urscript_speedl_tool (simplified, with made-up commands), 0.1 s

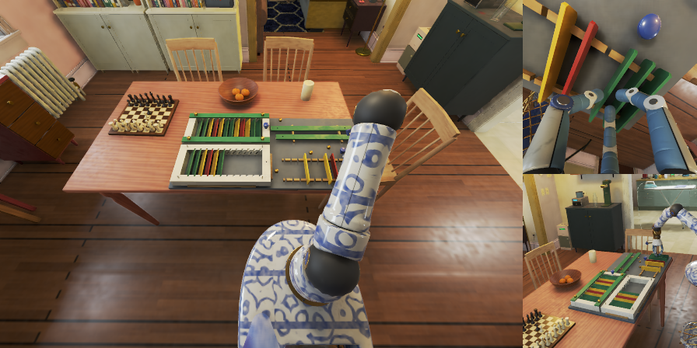R 423 701 513, 0 100 -1, 100 0 -1, 22, tips 0 -19 146, 16 10 146, -16 9 146. Base. Head 0 57. Camera 782, 0 84 54, 100 0 0

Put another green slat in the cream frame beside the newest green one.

speedl(in_tool([-0.002, 0.004, 0.064, 0.00, 0.00, 0.00]), a=5)
rq_move(216)
set_thumb([0.000, 0.000, 0.000])
set_index([0.000, 0.000, 0.000])
set_middle([0.000, 0.000, 0.000])
set_base([0.000, 0.000, 0.00])
set_head([0.00, 0.00])
